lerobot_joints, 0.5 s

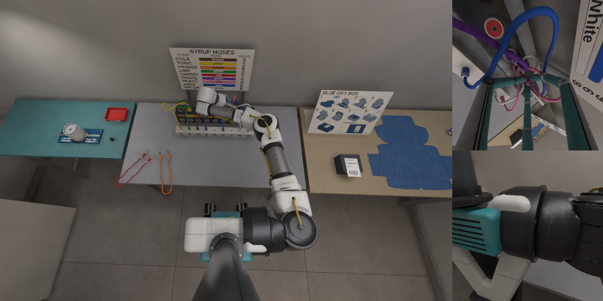R joints 81 -1 -108 60 61 -88 126, 737 -35 158, 33 -46 -82, 43 -70 57, 11, tips 0 -10 198, 10 5 199, -13 7 199. Torso joints 519. Base. Head 0 68. Camera 34 -3 1169, 37 0 -93, 0 -100 0
{"j1.pos": 81.2, "j2.pos": -1.1, "j3.pos": -108.4, "j4.pos": 60.0, "j5.pos": 60.7, "j6.pos": -87.5, "j7.pos": 126.3, "grip.pos": 6, "thumb_x.pos": 0.0, "thumb_y.pos": -9.7, "thumb_z.pos": 198.2, "index_x.pos": 10.5, "index_y.pos": 4.5, "index_z.pos": 198.8, "middle_x.pos": -12.9, "middle_y.pos": 6.9, "middle_z.pos": 199.3, "t1.pos": 519.3, "forward.pos": 0.0, "left.pos": 0.0, "turn_left.pos": 0.0, "pan.pos": 0.1, "tilt.pos": 68.0}

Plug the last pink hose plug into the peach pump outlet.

{"j1.pos": 80.8, "j2.pos": -1.2, "j3.pos": -108.6, "j4.pos": 59.7, "j5.pos": 60.5, "j6.pos": -87.2, "j7.pos": 126.3, "grip.pos": 0, "thumb_x.pos": 0.0, "thumb_y.pos": -1.8, "thumb_z.pos": 195.7, "index_x.pos": -3.1, "index_y.pos": -1.6, "index_z.pos": 193.7, "middle_x.pos": 2.1, "middle_y.pos": -1.2, "middle_z.pos": 193.8, "t1.pos": 519.2, "forward.pos": 0.1, "left.pos": 0.0, "turn_left.pos": 0.0, "pan.pos": 0.1, "tilt.pos": 68.0}
